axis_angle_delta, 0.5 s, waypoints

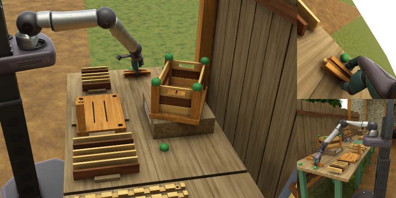R 657 137 24, 20 -5 -98, 25 97 0, 29, tips 15 24 124, 24 68 125, 6 68 125, -10 40 58, -22 40 53. Base. Camera -93 -1647 977, 36 78 -51, 91 -42 1

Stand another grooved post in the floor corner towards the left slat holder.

position: -5.1 -3.0 7.1; rotation: 0.25 0.97 0.00 11.9; gripper: 1.4; thumb: 0.2 1.9 -0.5; index: -0.1 -1.0 -0.3; middle: 0.0 -0.9 -0.3; ring: 0.0 0.2 -0.3; little: 0.0 0.1 -0.1
base: 0.0 0.0 0.0
